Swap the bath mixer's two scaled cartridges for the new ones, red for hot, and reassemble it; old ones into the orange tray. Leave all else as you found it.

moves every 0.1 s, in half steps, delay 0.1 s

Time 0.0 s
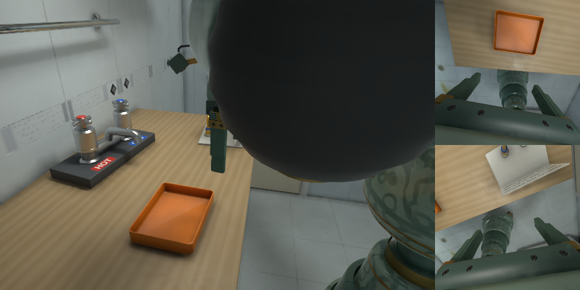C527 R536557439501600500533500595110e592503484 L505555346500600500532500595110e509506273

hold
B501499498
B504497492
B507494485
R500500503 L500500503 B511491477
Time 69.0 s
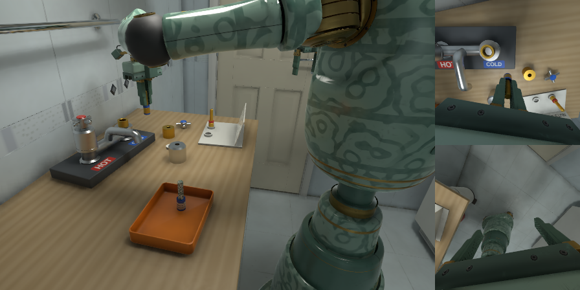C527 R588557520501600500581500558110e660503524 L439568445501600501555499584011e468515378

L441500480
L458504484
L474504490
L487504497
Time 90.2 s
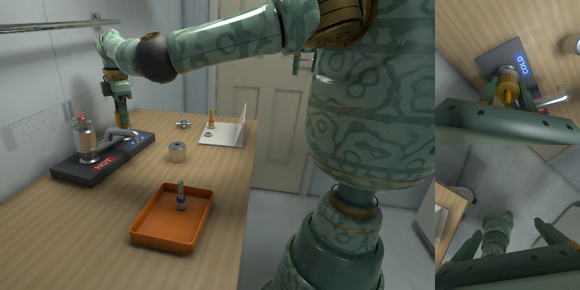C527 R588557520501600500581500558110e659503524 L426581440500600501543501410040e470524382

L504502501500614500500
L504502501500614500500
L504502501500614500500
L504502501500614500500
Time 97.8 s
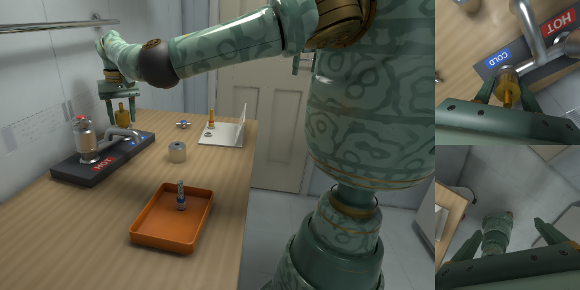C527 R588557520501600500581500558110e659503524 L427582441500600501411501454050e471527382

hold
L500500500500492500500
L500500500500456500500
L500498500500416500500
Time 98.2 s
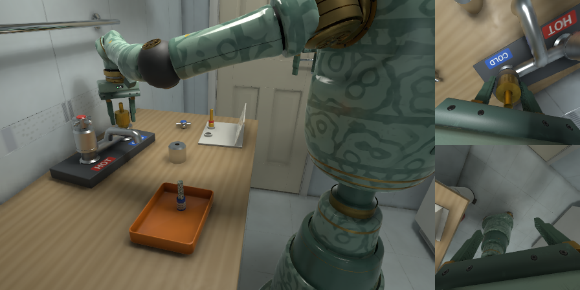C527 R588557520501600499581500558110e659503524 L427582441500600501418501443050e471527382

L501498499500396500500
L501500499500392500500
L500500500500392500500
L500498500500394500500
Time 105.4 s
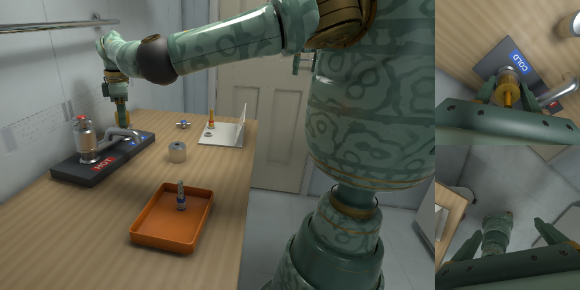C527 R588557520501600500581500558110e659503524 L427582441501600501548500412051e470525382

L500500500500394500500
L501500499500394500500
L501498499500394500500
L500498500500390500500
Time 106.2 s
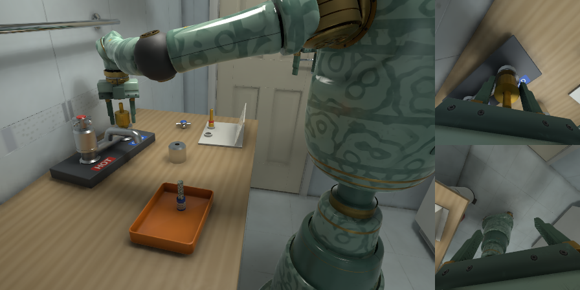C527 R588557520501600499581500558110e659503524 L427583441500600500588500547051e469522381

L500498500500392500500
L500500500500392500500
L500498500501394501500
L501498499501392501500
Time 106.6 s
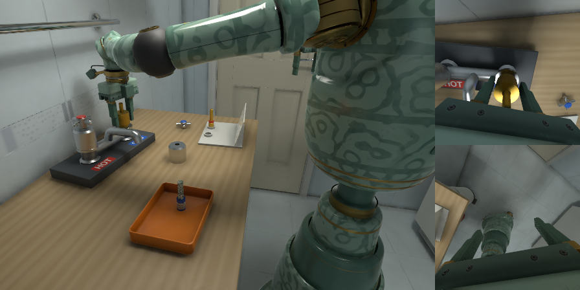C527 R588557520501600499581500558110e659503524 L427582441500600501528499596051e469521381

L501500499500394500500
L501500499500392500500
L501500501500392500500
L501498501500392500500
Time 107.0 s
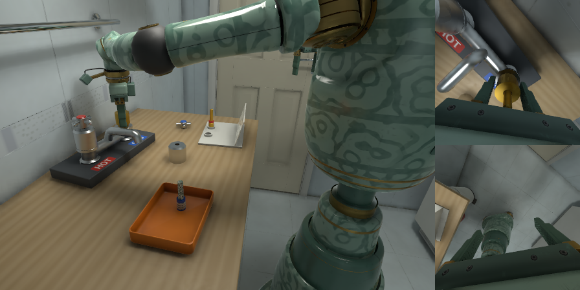C527 R588557520501600500581500558110e659503524 L427583441500600501452500588051e469520381

L500498500500412500460
L501498499500446500460
L501498499500488500460
L501498499500524500490
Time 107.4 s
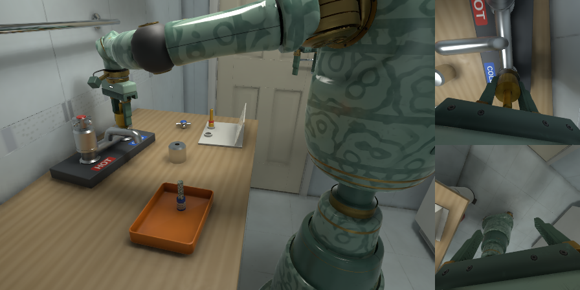C527 R588557520501600500581500558110e659503524 L427582441500600500421500561040e469519381

L501498499500558500490
L500498500500586500490e500498500
L500498500500600500500
L500498500500604500500
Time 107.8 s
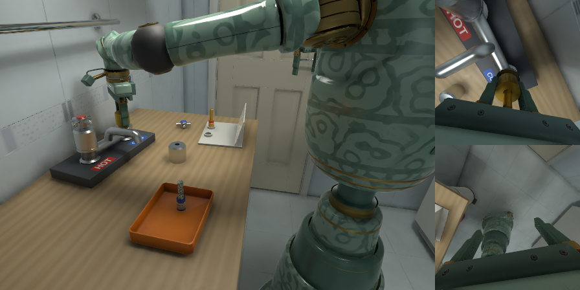C527 R588557520501600500581500558110e659503524 L427582441500600500456500590040e469520381

L500498500500606500500
L500498500500606500500
L499498501501604499500
L500498503501604499500
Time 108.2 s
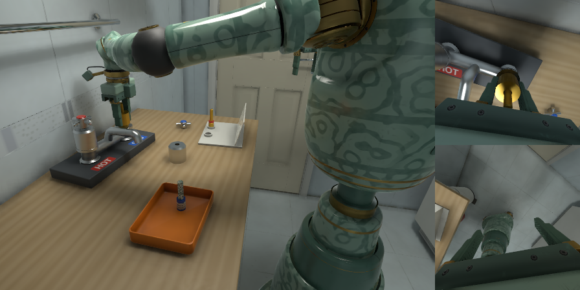C527 R588557520501600500581500558110e659503524 L427583440500600501530499595040e469521381

L500498503500604500500
L500498503500604500500
L500498503500606500500
L502498504499606499500
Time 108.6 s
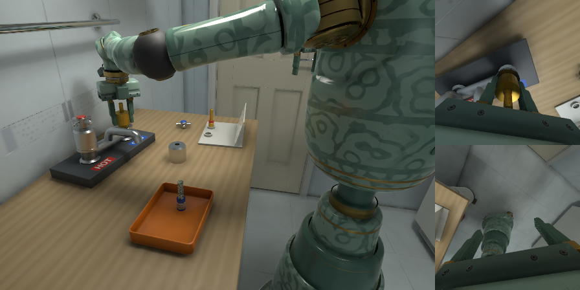C527 R588557520501600500581500558110e659503524 L427583440500600501588500548040e469522381

L502498504499606499500
L502498504500606500500
L502498504500606500500
L503498503499604499500
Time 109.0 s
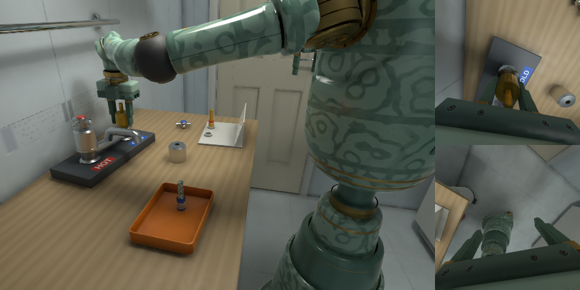C527 R588557520501600500581500558110e659503524 L426583440500600501596500473040e470524381

L504498504499604499500
L504498504499604499500
L504498504499606499500e500500506
L504498504499606499500
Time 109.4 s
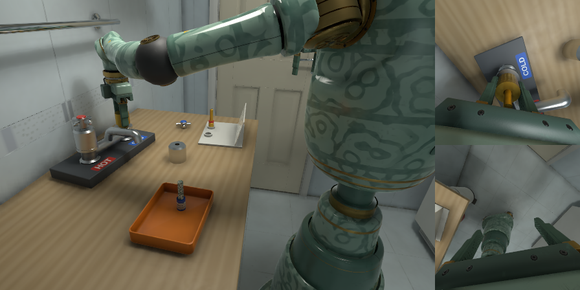C527 R588557520501600500581500558110e659503524 L426583440500600501551501414040e470525381

L506498502499604499500
L506498502499606499500
L506498502499606499500
L504498501499608499500
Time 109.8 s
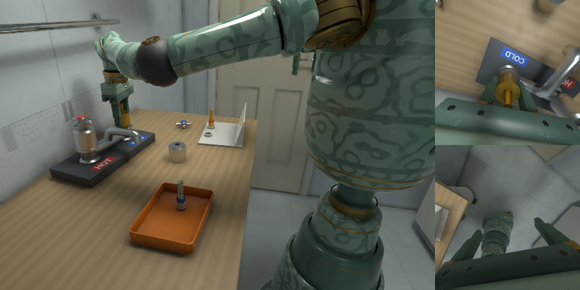C527 R588557520501600500581500558110e659503524 L426583441500600501479501402041e470526382

L504498501500612500490
L501500501500610500490
L501500501500588500490
L501500501500546500490
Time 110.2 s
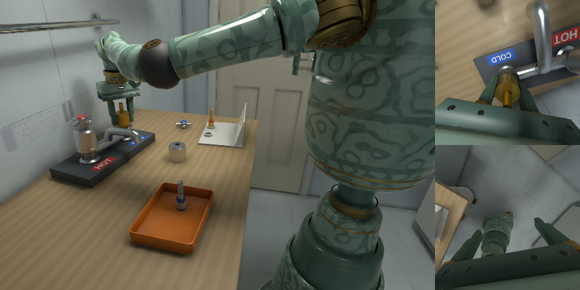C527 R588557520501600500581500558110e659503524 L426583440500600501418501443042e471527382

L501500501499516499490
L501500501500504500490
hold
hold
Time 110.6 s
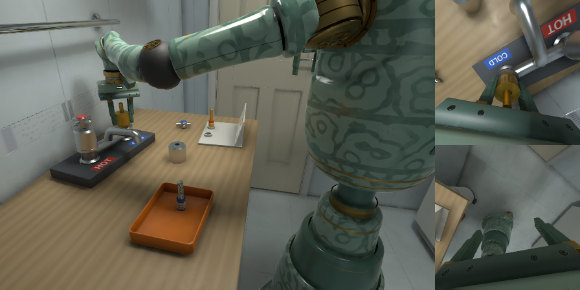C527 R588557520501600500581500558110e659503524 L426583441500600501412501453041e471527382

hold
L503500500500500500510
hold
hold
hold
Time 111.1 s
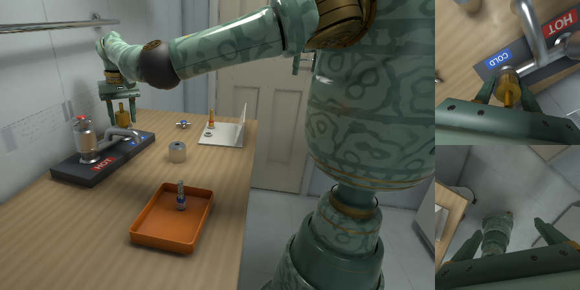C527 R588557520501600499581500558110e659503524 L427583441501600501412501453051e471528382

L500498500500476500500
L500498500500434500500
L500498500499402501500
L501500499499392501500
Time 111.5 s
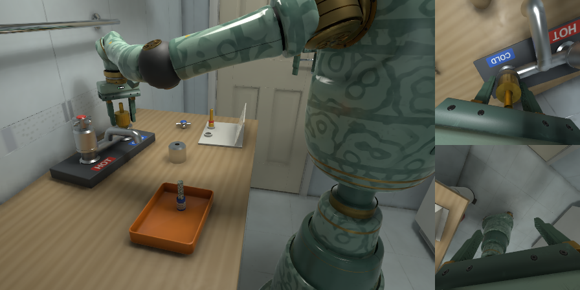C527 R588557520501600500581500558110e659503524 L427583441501600501424501435051e471527382

L501500499500390500500
L500500500500388500500e498486496
L500498500500390500500
L500498500500388500500
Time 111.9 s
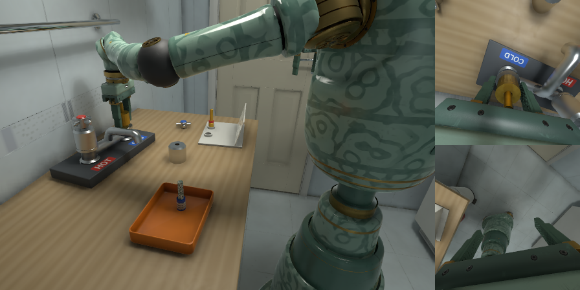C527 R588557520501600500581500558110e659503524 L427583441501600500493500400051e470526382

L501500499500390500500
L501498499500388500500
L501498499500408500460
L500498500500446500460
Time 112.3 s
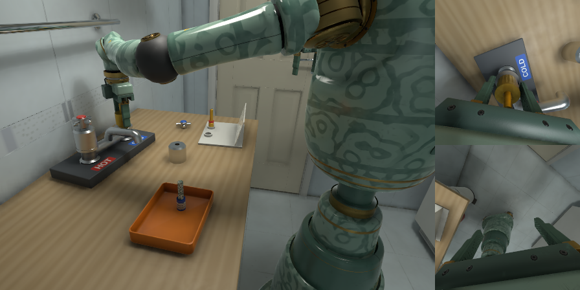C527 R588557520501600499581500558110e659503524 L427583441501600501568500427051e470524382

L500498500500488500460
L500498500500524500490
L500500500500556500490
L500500500500584500490
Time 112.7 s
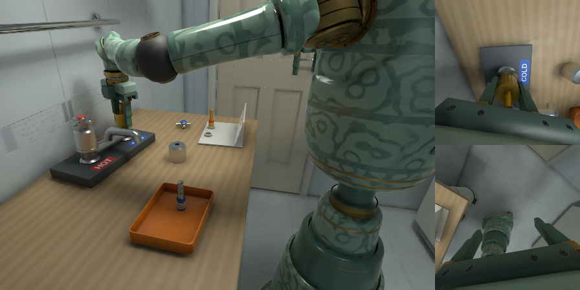C527 R588557520501600500581500558110e659503524 L427583441501600501576500435041e470524382

L501500501500604500490
L501498501500610500490
L501498501500608500490
L501500501500608500500
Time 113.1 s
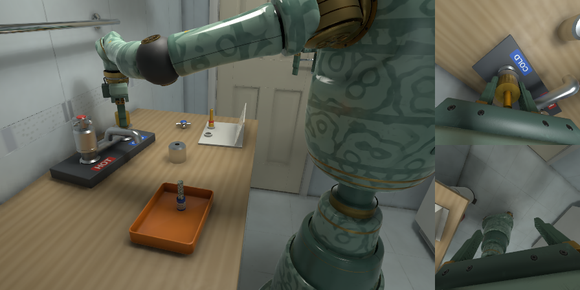C527 R588557520501600500581500558110e659503524 L426583440500600501525501403041e470525382

L501500501500608500500
L501500501500606500490
L504500501500608500490
L503500500500608500490
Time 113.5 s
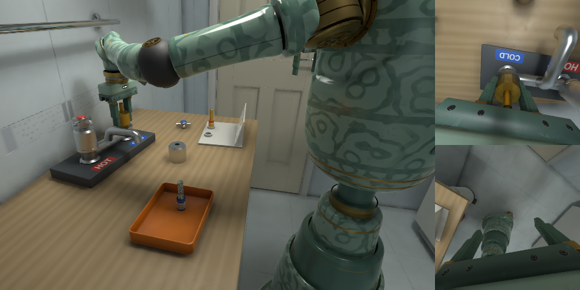C527 R588557520501600500581500558110e659503524 L426583441500600501452501413041e471527382

L501498501500586500490
L501498501500546500460
L503498500500516500500
hold
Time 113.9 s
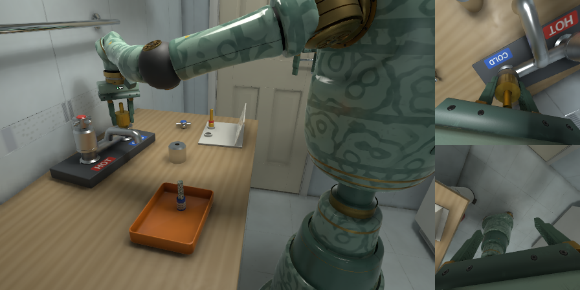C527 R588557520501600500581500558110e659503524 L426583441500600501412501452041e471528382

hold
hold
hold
L503498500500500500519
hold
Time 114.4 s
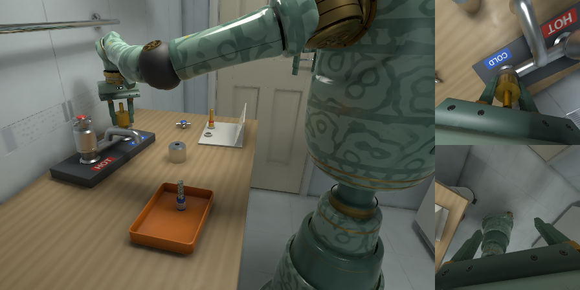C527 R588557520501600500581500558110e659503524 L426583441500600501412501453041e471528382

hold
hold
L499494499
L499484499
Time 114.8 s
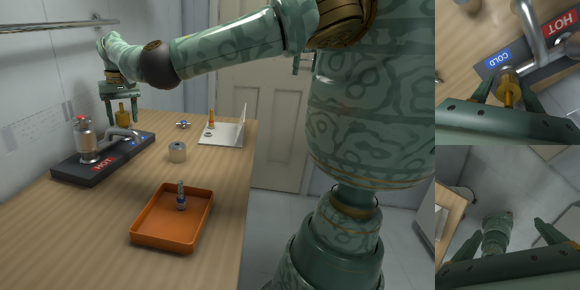C527 R588557520501600500581500558110e660503524 L427583441500600501412501453060e471528382

L500468500
L500450500
L501436499
L501428499
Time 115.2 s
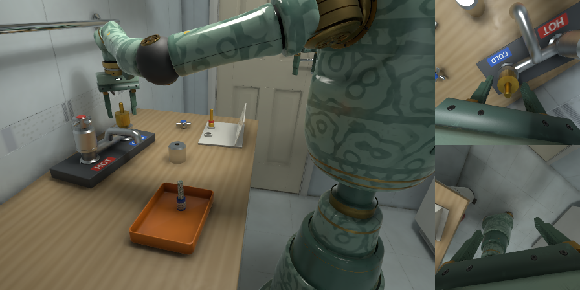C527 R588557520501600500581500558110e659503524 L427575441500600501412501453060e470525382

L518434492500500500513
L550454480500498500500
L574484467499494499500e498484426
L587516462499494499500e502490425
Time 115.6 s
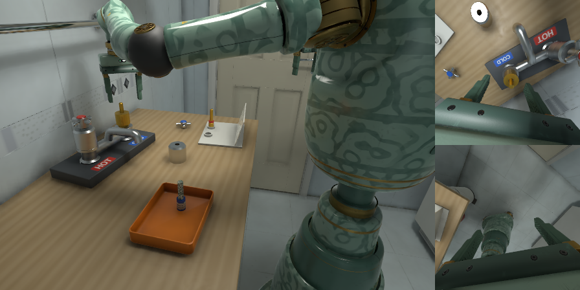C527 R588557520501600499581500558110e659503524 L433563438499600501412500452073e469520376

L591536460499492499500
L591548463500492497500
L588554463500492497500
L584556465500492497500
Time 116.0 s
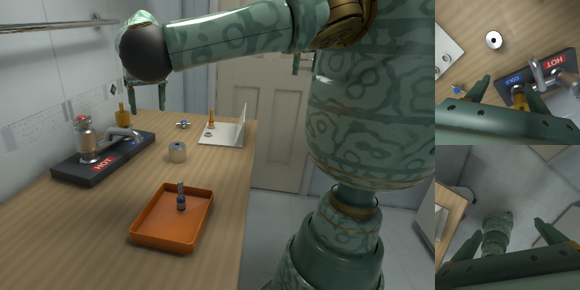C527 R588557520501600499581500558110e659503524 L452571430499600501415500448073e470519361

L580558467500492497500
L570556472501492499500
L553550480500492500500
L534540485500494500500
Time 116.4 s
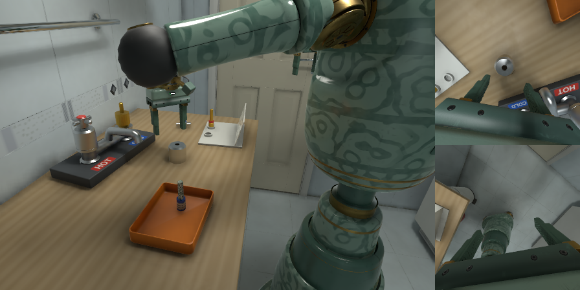C527 R588557520501600499581500558110e659503524 L467583424500600501418500442073e472519352

L521528492
L510518495
L503510497
hold
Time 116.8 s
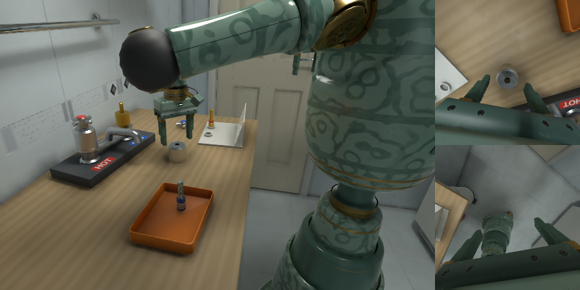C527 R588557520501600500581500558110e659503524 L471589422500600501419500441073e473520350

hold
L500500500500498500500
hold
hold
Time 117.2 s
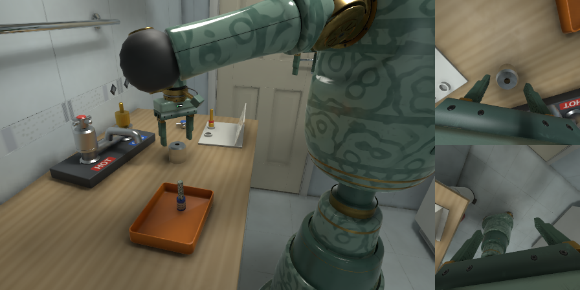C527 R588557520501600500581500558110e659503524 L471589422500600501420500440073e473520350

L501510501
L501522501
L501540499
L500548497
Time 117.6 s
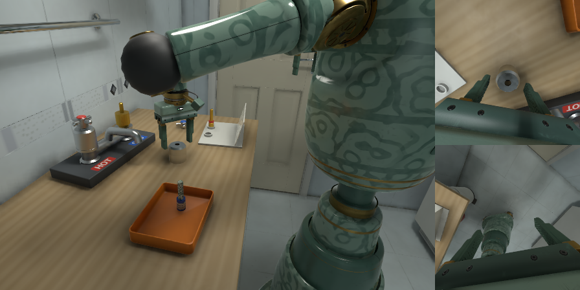C527 R588557520501600500581500558110e659503524 L471594423500600500420500440073e474523351

L500542500
L500530500
L500516500
L501508499
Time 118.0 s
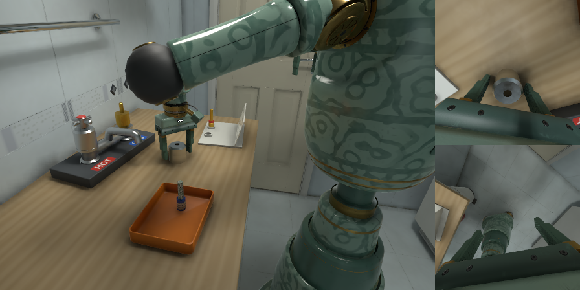C527 R588557520501600500581500558110e659503524 L471601423500600501420500440073e474526352

hold
hold
L500498500500500500460
L500498500500500500460
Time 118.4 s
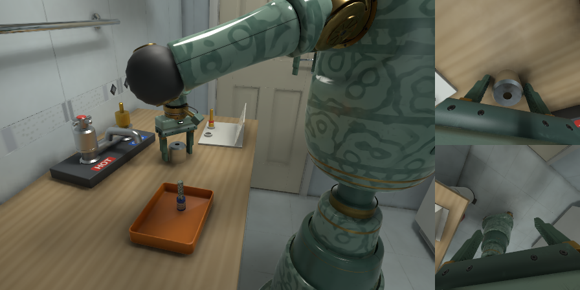C527 R588557520501600500581500558110e659503524 L471601422500600501420500440073e475526352

L500498500500500500460
L500500500500500500490
L501498499500500500490
L501490499500500500490
L500478500
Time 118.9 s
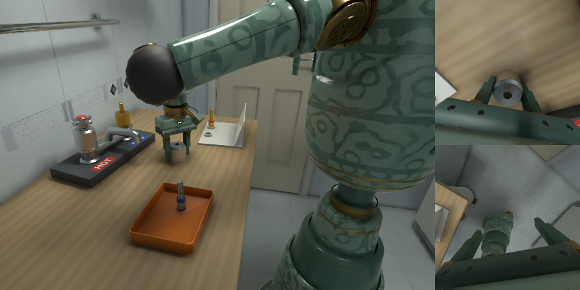C527 R588557520501600500581500558110e659503524 L471601422500600500420500440051e474526352

L499466501500490500500
L497454500500480500500
L489442504500470500500
L483434507500464500500
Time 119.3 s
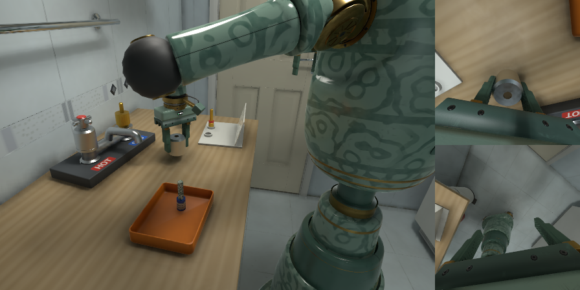C527 R588557520501600500581500558110e659503524 L470591423500600501428500430051e474522351

L475434510500462500500
L468436512499462499500
L461438517499462499500
L457444518500462500500
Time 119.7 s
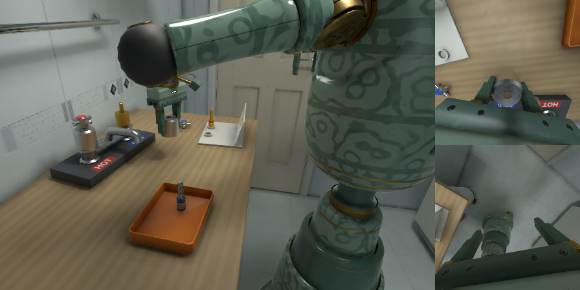C527 R588557520501600500581500558110e659503524 L464579425500600500448500415051e472518352

L453450520500462500500
L450452520500460500500
L447458520500462500500
L443462522500462503500
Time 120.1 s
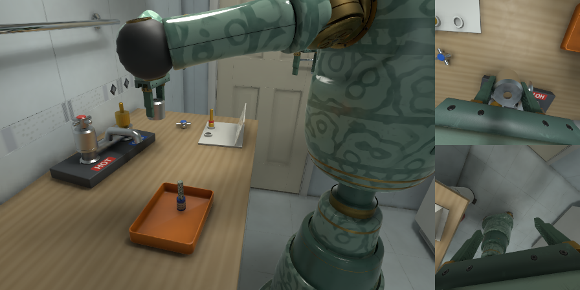C527 R588557520501600500581500558110e659503524 L454568429501600500474501403051e470517357

L441464525500462503500
L441468525500462503500
L438474525500462500500
L436478524500462500500
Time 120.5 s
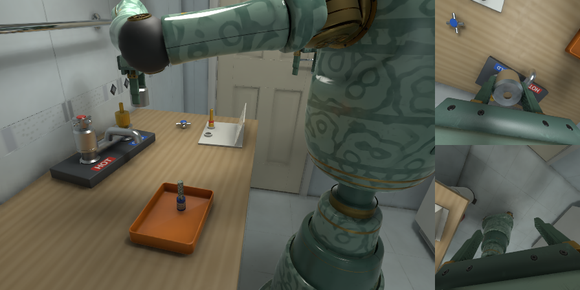C527 R588557520501600500581500558110e659503524 L441561434501600500502500400051e468516366

L440486522500462503500
L447494520500462503500
L460504515500466503500
L474510512500474503500
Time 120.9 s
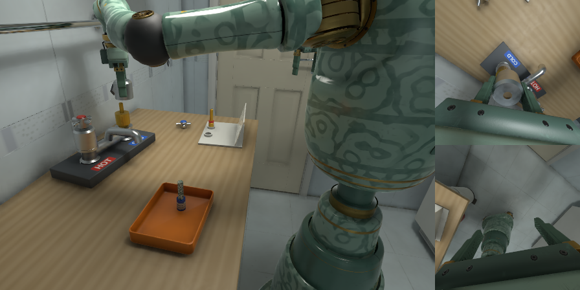C527 R588557520501600500581500558110e659503524 L429559439501600501530500404051e467515377

L485510505500486503500
L493508502
L499504499500500500500
L500502500
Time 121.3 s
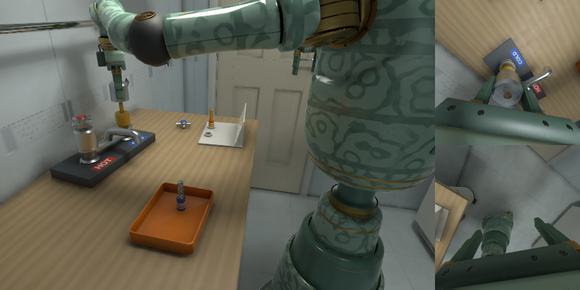C527 R588557520501600500581500558110e659503524 L426561440500600501538501408051e468516381

hold
hold
hold
L501504499
L501512499
